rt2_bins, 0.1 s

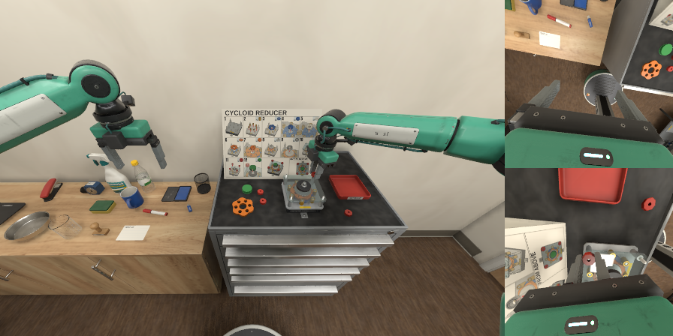R 624 -249 92, 0 1 -100, -97 -25 0, 23. L 510 305 237, 0 0 -100, 0 -100 0, 110. Base. Camera 141 -1 530, 76 -1 -65, -1 -100 0

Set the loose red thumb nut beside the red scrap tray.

0 128 128 128 129 128 169 227 128 128 128 128 128 128 0 128 128 128
